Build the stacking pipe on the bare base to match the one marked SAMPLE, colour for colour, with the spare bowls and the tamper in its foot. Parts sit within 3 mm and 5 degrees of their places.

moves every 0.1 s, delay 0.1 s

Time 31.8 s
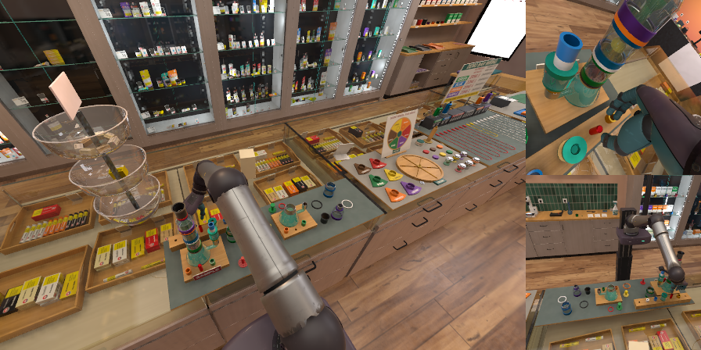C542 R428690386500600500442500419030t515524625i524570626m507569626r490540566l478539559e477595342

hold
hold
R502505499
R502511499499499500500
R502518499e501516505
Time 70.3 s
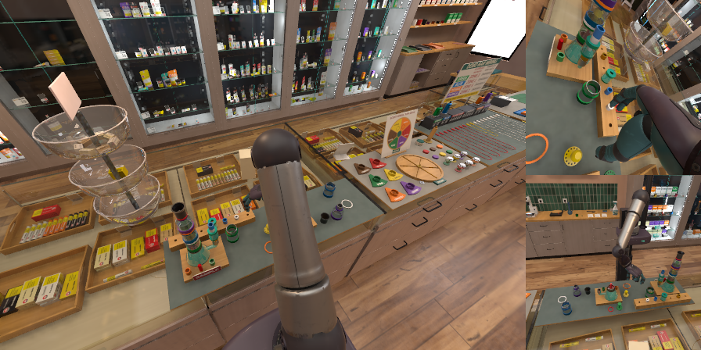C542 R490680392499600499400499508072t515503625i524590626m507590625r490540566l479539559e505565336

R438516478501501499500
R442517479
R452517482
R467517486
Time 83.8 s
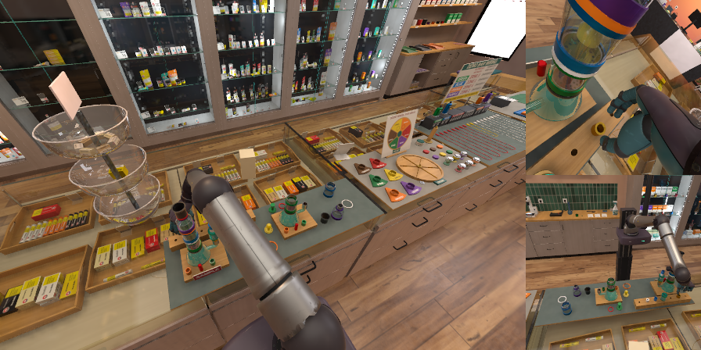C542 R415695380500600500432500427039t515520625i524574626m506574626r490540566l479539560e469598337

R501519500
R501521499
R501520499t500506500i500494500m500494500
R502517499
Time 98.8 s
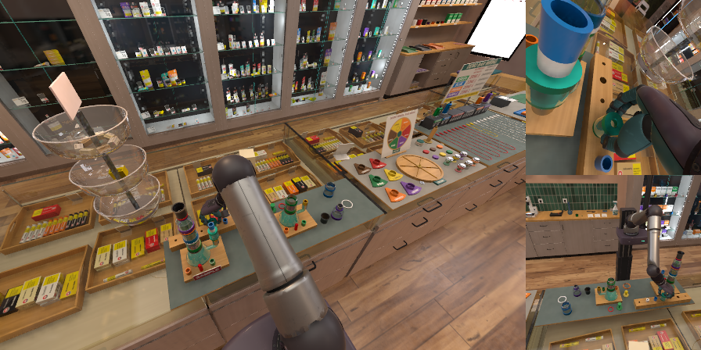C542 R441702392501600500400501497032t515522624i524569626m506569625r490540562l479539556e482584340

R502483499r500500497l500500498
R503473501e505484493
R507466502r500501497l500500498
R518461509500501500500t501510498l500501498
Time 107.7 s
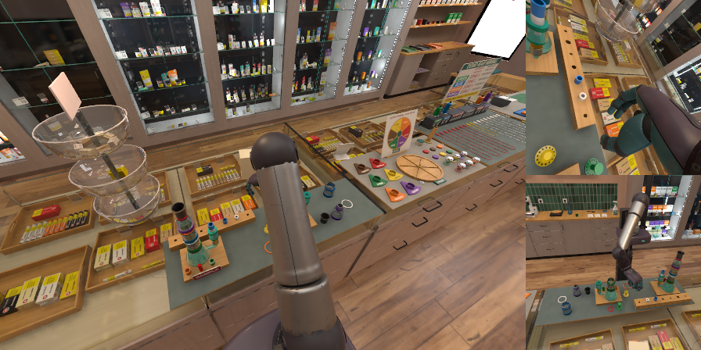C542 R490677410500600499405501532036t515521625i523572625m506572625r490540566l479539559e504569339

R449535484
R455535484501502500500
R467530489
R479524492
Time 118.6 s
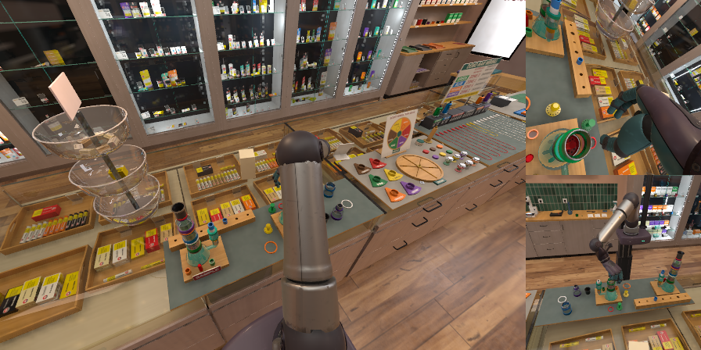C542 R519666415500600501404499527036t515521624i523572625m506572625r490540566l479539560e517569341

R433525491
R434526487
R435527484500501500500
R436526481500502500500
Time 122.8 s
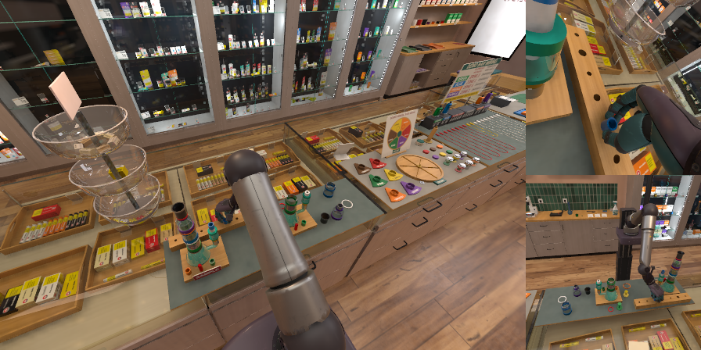C542 R454706398500600500406500535016t515530624i524561626m506561625r490540566l479539559e489582342

R501496500i499495498m500496498r500500497l501500497
R501489500i499494498r500500497l501501498
R504480500l501501498
R509472501500499500500r500500497l500500498
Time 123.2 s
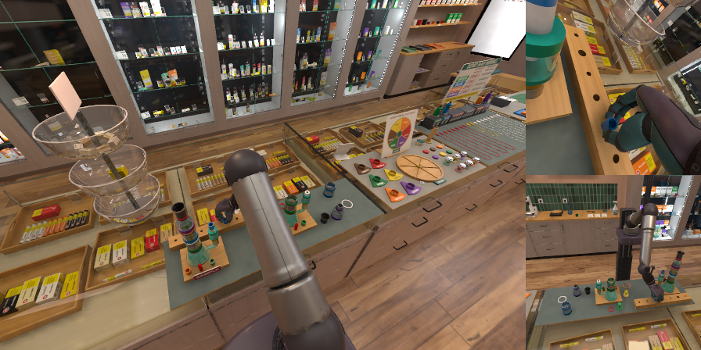C542 R454705398500600500407500535015t515531625i524561626m506561625r490540562l479540556e489581341

R520466504500498500500l500500498
R534463508500497500500r500501497l500500498
R546462511499497500500
R555463513499497500500l500501498
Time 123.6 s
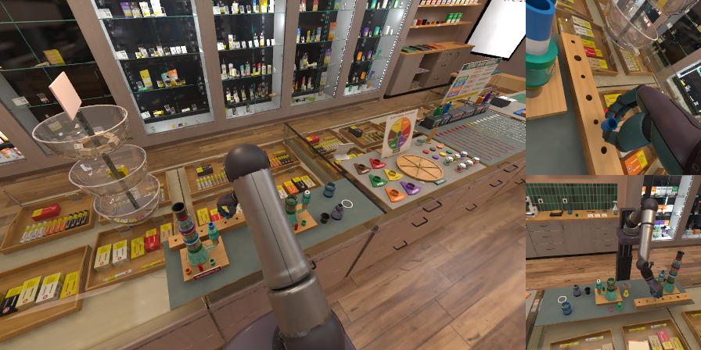C542 R459695399500600501406500534015t515531625i524561626m506561625r491540559l479540553e491575338

R558464514499497500500r499501498
R559466515500497500500t501511497i499494498e527488500
R560466515r499501499l500501499e528490501
R560466514500498500500t501512497i499493498m500496499r500502499e527492501
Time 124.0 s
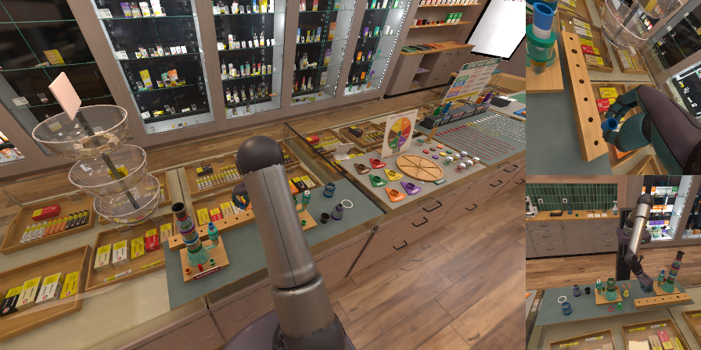C542 R477683404500600500405500530015t515531625i524561626m506561625r490542556l478541552e498569337

R560465514e525494501
R559466513m500495498e524495502
R559466513t501511497e524497502
R560468512e525499503
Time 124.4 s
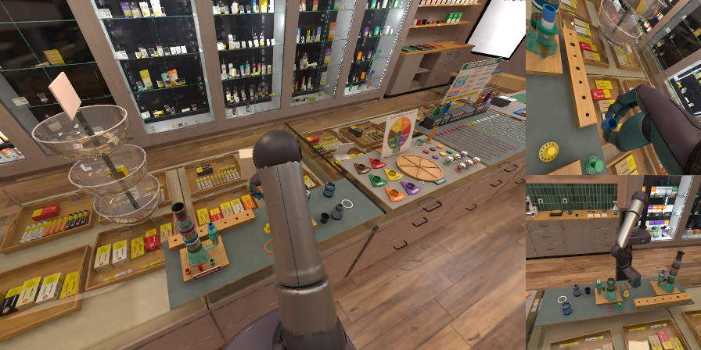C542 R496672409500600500404500529014t515532625i524561626m507561625r490543556l478542551e507566337

R562472510499501500500e526502505
R565478508499502500500e528504506
R567485505500503500500
R568491503500503500500
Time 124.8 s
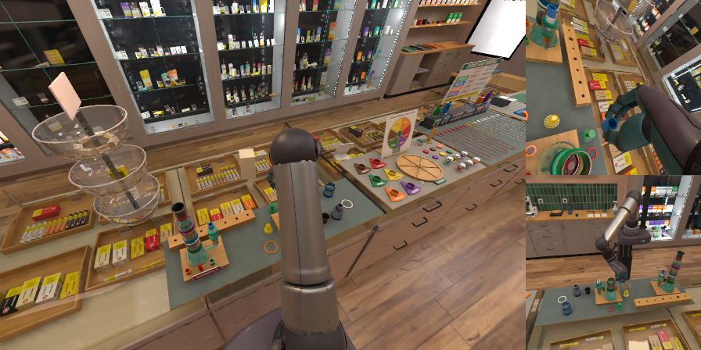C542 R516663413500600500404500530014t515532625i524561626m507561625r490543556l478542551e516566339

R567497502500503500500
R563504501500503499500
R552510500500503499500
R536514499
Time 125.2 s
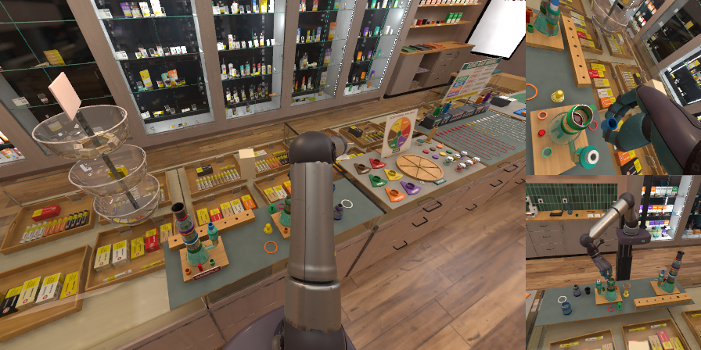C542 R538661415500600500406500533014t515532625i524561626m507561625r490543556l478542551e526570342

R521512499500502500500
hold
R503502499
hold
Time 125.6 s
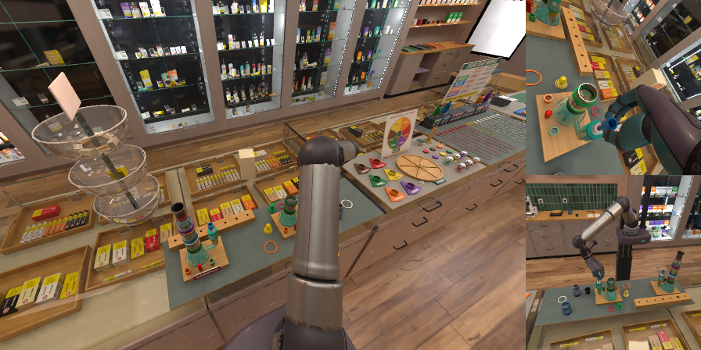C542 R548665415500600499406500535014t515532625i524561626m507561625r490543556l478542551e530574344

hold
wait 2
R499499498t502511497
hold
hold
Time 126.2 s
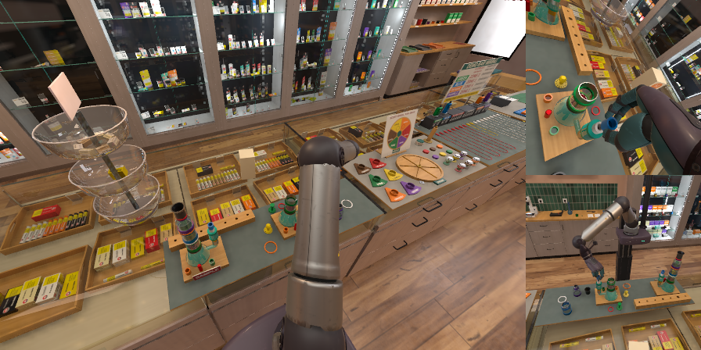C542 R548665415500600499406500535014t515532625i524561626m507561625r490543556l478542551e531574344

R499499498
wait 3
R500500498500500501500
R500501498
R500503498500500502500
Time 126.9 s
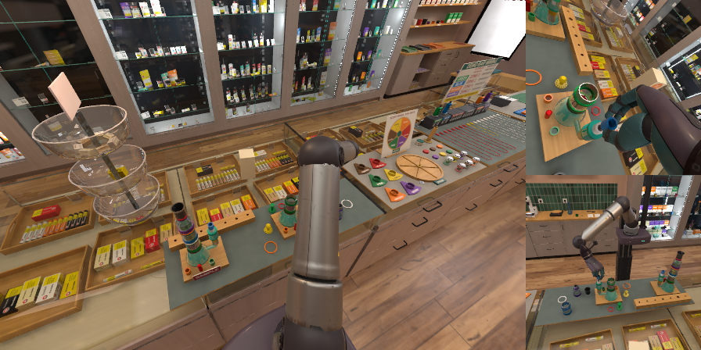C542 R548665415500600500406500535014t515532625i524561626m507561625r490543556l478542551e531574344

R500504498
R500505498
R500506498
R500506499
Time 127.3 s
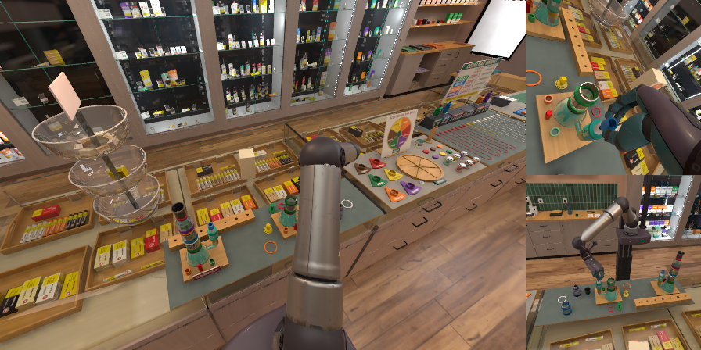C542 R548667414498600499406499535014t515532625i524561626m507561625r490543556l478542551e531575344

R500506499
R500505500
R499505499
R499505499
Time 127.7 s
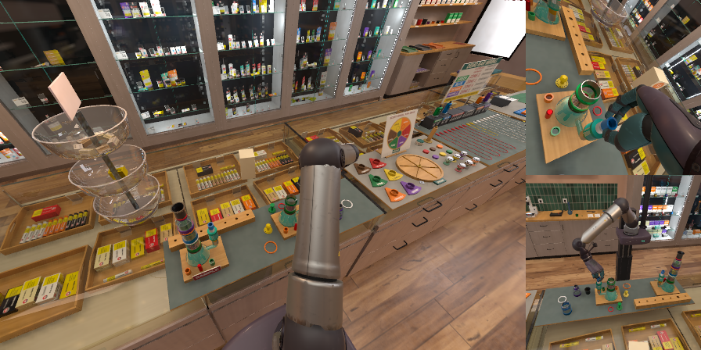C542 R548669414498600499406499535014t515532625i524561626m507561625r490543556l478542551e532576345

R499504498
hold
hold
hold
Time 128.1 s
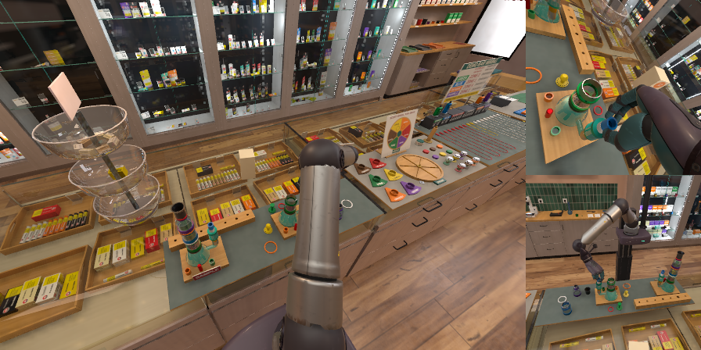C542 R548671415498600499406499535014t515532625i524561626m507561625r490543556l478542551e532577346

R500500499t501506498i499497499m500498499
Rt501500500i500499500m500499500
Rt500498500i500502500m500502500
Rt500496500i500504500m500504500
Rt500492500i500510500m500510500r500499502l500499501
Rm500509500r500496504l500500503
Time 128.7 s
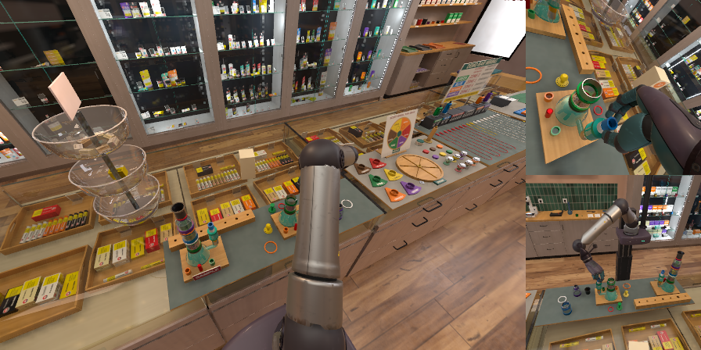C542 R548671415498600499406499535020t515529625i524564626m507563625r490543556l478542551e532577346

Rt500496500i500505500m500506500r500499505l500499504
Rm500501500r500499503l501498506
Rr500500506
Rl500500503
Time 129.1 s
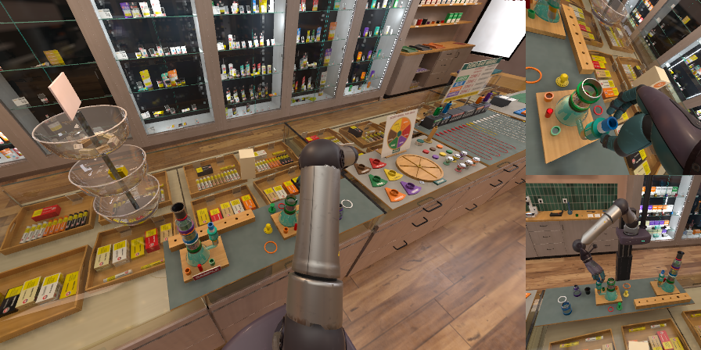C542 R548671415498600499406499535033t515523625i524571626m507571625r490541561l478540556e532577346

R500493498r500499504l500500502
R499483498r500500502
R499474498
R499468498
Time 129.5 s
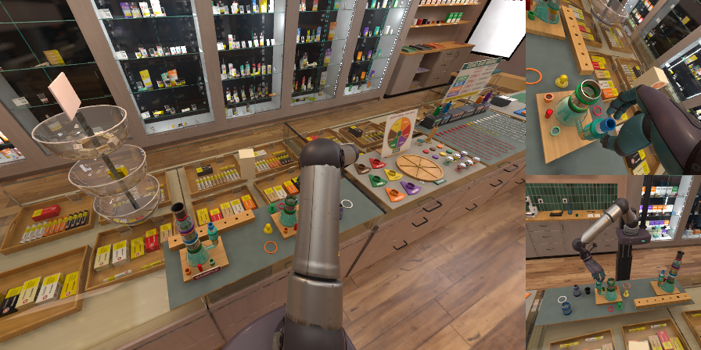C542 R548668414498600499407498535033t516523625i524571626m507570625r490540566l478540559e532576345

R500471499e500487491
hold
R500491499
hold
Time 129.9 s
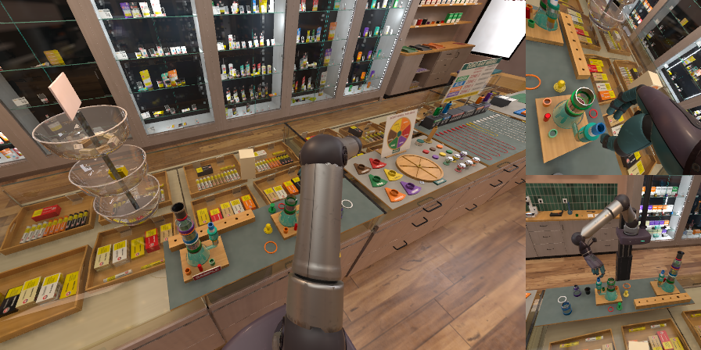C542 R548660415498600500406499535033t516523625i524571626m507570625r490540566l478540559e531572343

hold
R500499498
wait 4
R500499498
hold
hold
B500498500
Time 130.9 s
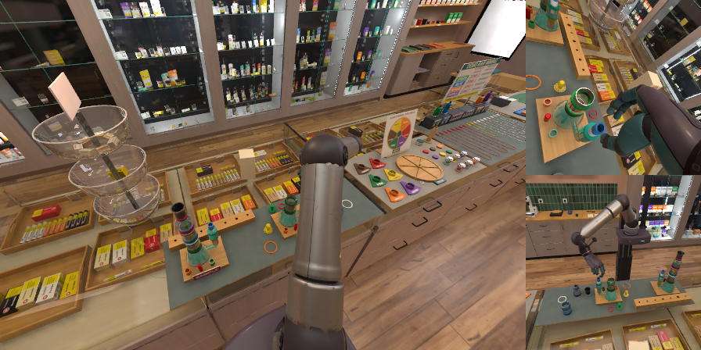C542 R548660414498600499406499535033t516523625i524571626m507570625r490540566l478540559e531572342

B500491500
B500481500
B500470500
B500461500
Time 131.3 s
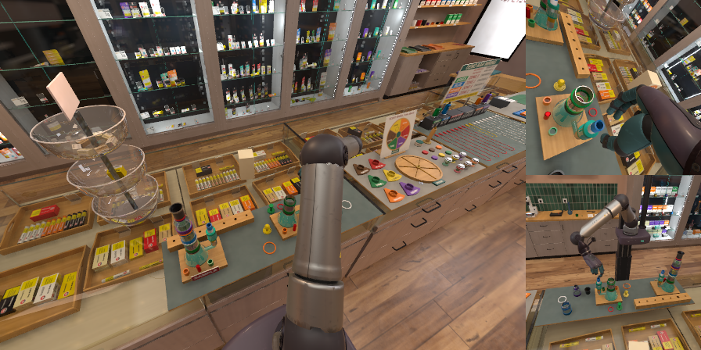C542 R549659415499600500406499535033t516523625i524571626m507570625r490540566l478540559e533572343

B500453500
B500446501
B500440501
B501436500
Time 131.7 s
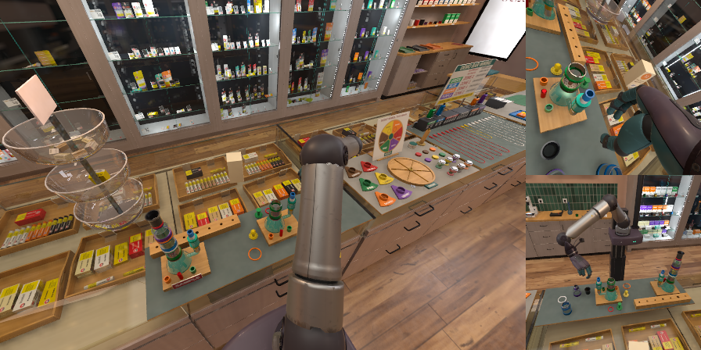C542 R548660414498600499406499535033t516523625i524571626m507570625r490540566l478540559e532572343

B501434500
B500434500
B500434501
B500437500
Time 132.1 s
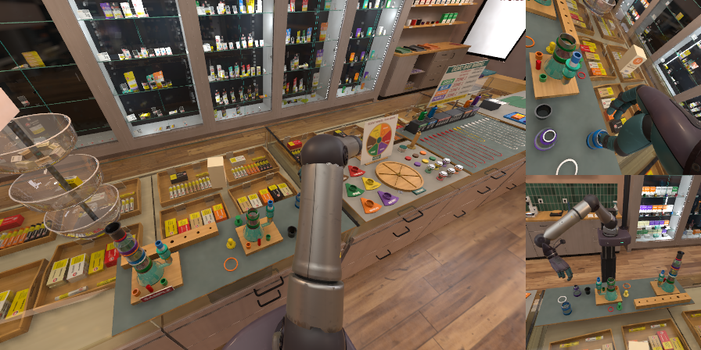C542 R548660414498600499406499535033t516523625i524571626m507570625r490540566l478540559e531572342

B501441500
B500447500
B500453501
B500462500
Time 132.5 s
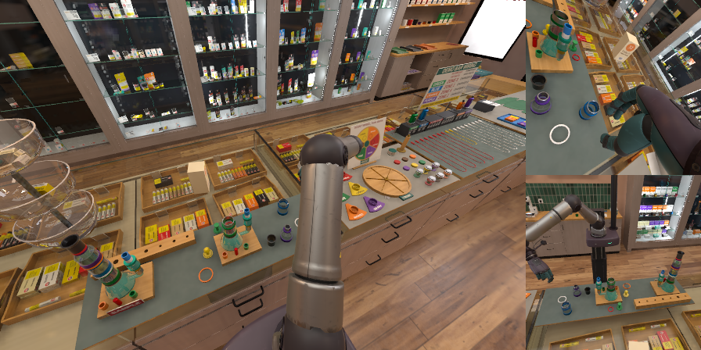C542 R548660414498600499406498535033t516523625i524571626m507570625r490540566l478540559e531572342

B500471500
B500481500
B500491500
R499499498
